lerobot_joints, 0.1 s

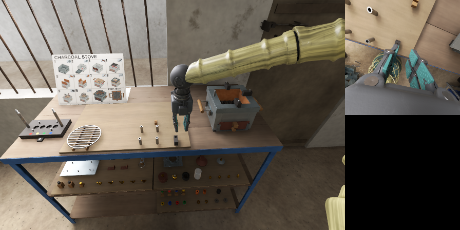R joints 124 37 52 115 -71 -67 67, 661 -131 118, 0 -1 -100, -5 -100 1, 29. Torso joints 579. Base. Head -9 39. Camera 135 -13 618, 76 -12 -64, -15 -99 0
{"j1.pos": 124.2, "j2.pos": 37.5, "j3.pos": 52.3, "j4.pos": 115.0, "j5.pos": -70.7, "j6.pos": -66.9, "j7.pos": 67.3, "grip.pos": 26, "t1.pos": 578.9, "forward.pos": 0.0, "left.pos": 0.0, "turn_left.pos": 0.0, "pan.pos": -8.7, "tilt.pos": 39.5}

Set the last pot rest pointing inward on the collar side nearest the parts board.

{"j1.pos": 122.2, "j2.pos": 35.4, "j3.pos": 51.6, "j4.pos": 115.6, "j5.pos": -72.5, "j6.pos": -63.7, "j7.pos": 71.7, "grip.pos": 26, "t1.pos": 578.8, "forward.pos": 0.0, "left.pos": 0.0, "turn_left.pos": 0.0, "pan.pos": -8.5, "tilt.pos": 39.5}
